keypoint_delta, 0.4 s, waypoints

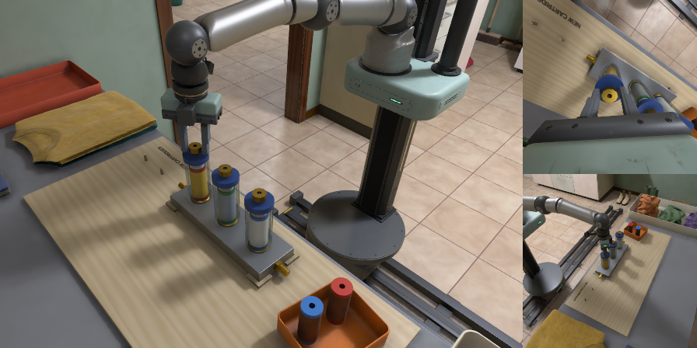R -134 502 715, -2 100 -2, 98 2 -17, 35. Base. Camera 688, 1 63 78, 100 -1 0

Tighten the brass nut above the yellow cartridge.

R501500500510500457488501545 B500500500
